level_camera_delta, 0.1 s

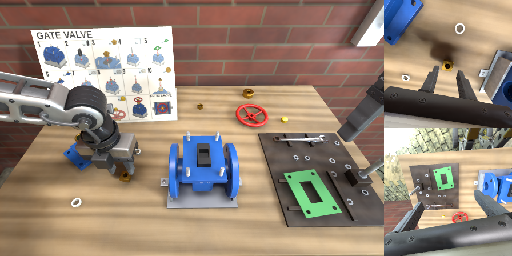R 285 203 182, 0 100 0, -98 0 -18, 110. L -181 423 234, 0 100 0, 100 0 -5, 39. Base. Head 0 49. Camera 477, 0 75 66, 100 0 0

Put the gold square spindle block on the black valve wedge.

R500500500 L500508501500500500500
